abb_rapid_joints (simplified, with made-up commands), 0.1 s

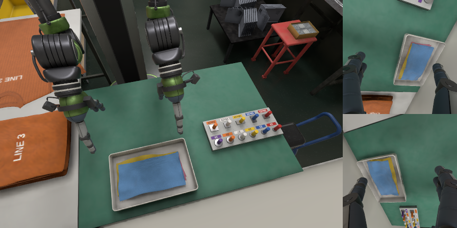R joints -18 18 112 -16 -85 -159, 601 -84 213, 14 5 -99, -98 12 -13, 126, tips 0 -75 145, 12 74 147, -12 74 146. L joints -8 16 115 -9 -84 -166, 603 160 213, 14 -5 -99, 98 13 13, 126, tips 0 75 146, 12 -74 147, -12 -74 146. Torso joints 636. Base. Camera 861 95 707, -45 11 -89, 24 97 0
T_ROB_R: MoveAbsJ [-17.9,18.1,112.3,-15.7,-84.6,-158.9], v10, fine, tool0;
T_ROB_R: g_MoveTo 126.1;
T_ROB_R: Set_thumb [0.0,-74.7,145.4];
T_ROB_R: Set_index [11.5,74.4,146.5];
T_ROB_R: Set_middle [-11.5,74.1,146.5];
T_ROB_L: MoveAbsJ [-8.1,16.2,115.2,-8.7,-84.1,-166.2], v10, fine, tool0;
T_ROB_L: g_MoveTo 126.1;
T_ROB_L: Set_thumb [0.0,75.3,145.6];
T_ROB_L: Set_index [11.5,-74.0,146.9];
T_ROB_L: Set_middle [-11.5,-73.6,146.5];
Set_torso [635.7];
Set_base [0.0,0.0,0.0];

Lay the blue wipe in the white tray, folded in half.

T_ROB_R: MoveAbsJ [-17.4,15.8,117.2,-15.5,-87.2,-159.8], v200, fine, tool0;
T_ROB_R: g_MoveTo 125.7;
T_ROB_R: Set_thumb [0.0,-75.1,145.2];
T_ROB_R: Set_index [11.5,74.2,146.6];
T_ROB_R: Set_middle [-11.5,73.3,146.5];
T_ROB_L: MoveAbsJ [-8.0,14.1,119.8,-9.0,-86.7,-166.1], v200, fine, tool0;
T_ROB_L: Set_thumb [0.0,75.3,145.7];
T_ROB_L: Set_index [11.5,-73.8,147.0];
T_ROB_L: Set_middle [-11.5,-74.1,147.1];
Set_base [0.0,0.1,0.0];
